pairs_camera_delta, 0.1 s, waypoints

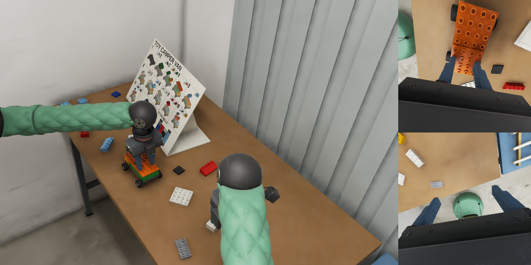R 66 241 860, -5 76 65, 46 59 -66, 110. L -182 105 1275, -5 76 65, 80 -36 48, 38. Base. Camera 993, 5 -76 -65

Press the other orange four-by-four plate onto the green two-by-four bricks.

R: position x=+0 y=+0 z=+0 | L: position x=-1 y=+14 z=+12 rotation rx=-0.1 ry=-0.3 rz=+0.3 | base forward=+0 left=-1 turn_left=+0.0
